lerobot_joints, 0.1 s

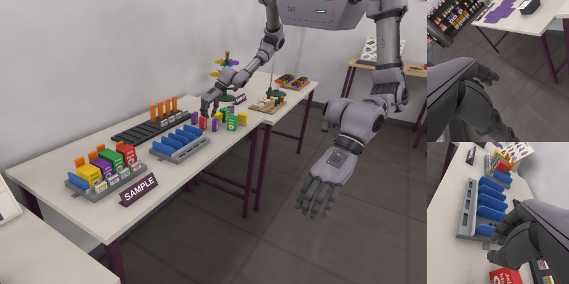R joints -46 18 108 -6 -24 28, 216 -361 119, 5 0 -100, 99 -11 5, 16, tips 15 31 125, 22 62 125, 5 62 125, -11 40 66, -27 38 59. L joints 0 21 100 19 -62 4, 487 386 220, 0 0 -100, -100 0 0, 96, tips 15 12 123, 26 -105 124, 5 -106 125, -16 -106 122, -40 -102 103. Torso joints 740. Base. Camera 1046 624 660, -58 -66 -47, -77 64 4
{"right_j1.pos": -45.6, "right_j2.pos": 17.6, "right_j3.pos": 108.3, "right_j4.pos": -5.7, "right_j5.pos": -23.9, "right_j6.pos": 28.0, "right_grip.pos": 17, "right_thumb_x.pos": 14.7, "right_thumb_y.pos": 31.1, "right_thumb_z.pos": 124.6, "right_index_x.pos": 21.8, "right_index_y.pos": 62.3, "right_index_z.pos": 125.4, "right_middle_x.pos": 5.0, "right_middle_y.pos": 62.5, "right_middle_z.pos": 125.3, "right_ring_x.pos": -11.3, "right_ring_y.pos": 40.0, "right_ring_z.pos": 65.7, "right_little_x.pos": -27.1, "right_little_y.pos": 38.0, "right_little_z.pos": 59.0, "left_j1.pos": -0.1, "left_j2.pos": 21.1, "left_j3.pos": 99.8, "left_j4.pos": 19.0, "left_j5.pos": -62.1, "left_j6.pos": 4.0, "left_grip.pos": 100, "left_thumb_x.pos": 15.0, "left_thumb_y.pos": 12.0, "left_thumb_z.pos": 123.1, "left_index_x.pos": 25.9, "left_index_y.pos": -105.4, "left_index_z.pos": 124.4, "left_middle_x.pos": 5.0, "left_middle_y.pos": -106.2, "left_middle_z.pos": 125.3, "left_ring_x.pos": -16.1, "left_ring_y.pos": -106.3, "left_ring_z.pos": 121.7, "left_little_x.pos": -39.7, "left_little_y.pos": -102.0, "left_little_z.pos": 103.2, "t1.pos": 739.9, "forward.pos": 0.0, "left.pos": 0.0, "turn_left.pos": 0.0}

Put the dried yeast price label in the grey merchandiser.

{"right_j1.pos": -46.2, "right_j2.pos": 18.8, "right_j3.pos": 108.1, "right_j4.pos": -8.5, "right_j5.pos": -23.9, "right_j6.pos": 33.1, "right_grip.pos": 17, "right_thumb_x.pos": 14.6, "right_thumb_y.pos": 30.8, "right_thumb_z.pos": 124.3, "right_index_x.pos": 22.1, "right_index_y.pos": 62.6, "right_index_z.pos": 125.4, "right_middle_x.pos": 5.0, "right_middle_y.pos": 63.2, "right_middle_z.pos": 125.1, "right_ring_x.pos": -11.6, "right_ring_y.pos": 40.1, "right_ring_z.pos": 65.2, "right_little_x.pos": -27.4, "right_little_y.pos": 38.0, "right_little_z.pos": 59.1, "left_j1.pos": -0.1, "left_j2.pos": 21.1, "left_j3.pos": 99.8, "left_j4.pos": 18.9, "left_j5.pos": -62.1, "left_j6.pos": 4.0, "left_grip.pos": 100, "left_thumb_x.pos": 15.0, "left_thumb_y.pos": 11.9, "left_thumb_z.pos": 123.1, "left_index_x.pos": 25.9, "left_index_y.pos": -105.4, "left_index_z.pos": 124.4, "left_middle_x.pos": 5.0, "left_middle_y.pos": -106.2, "left_middle_z.pos": 125.3, "left_ring_x.pos": -16.1, "left_ring_y.pos": -106.3, "left_ring_z.pos": 121.7, "left_little_x.pos": -39.7, "left_little_y.pos": -102.0, "left_little_z.pos": 103.2, "t1.pos": 740.0, "forward.pos": -0.1, "left.pos": 0.0, "turn_left.pos": 0.0}
